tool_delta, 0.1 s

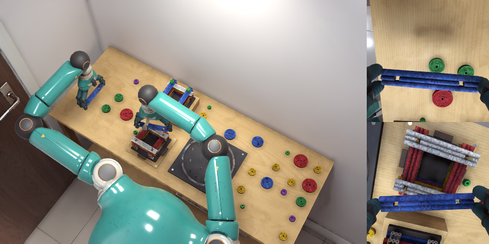R -150 1483 790, -1 100 0, -98 -1 21, 115, tips 0 -68 146, 12 64 147, -12 64 147. L -407 1480 938, -1 100 0, 54 1 84, 115, tips 0 68 145, 12 -64 146, -12 -64 146. Base. Camera 1612, -2 88 48, 100 2 0

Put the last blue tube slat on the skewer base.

R508497499501500471485t500509502i500493502m500492502 L500500500500500500485t500490502i500508502m500507502 B500500500
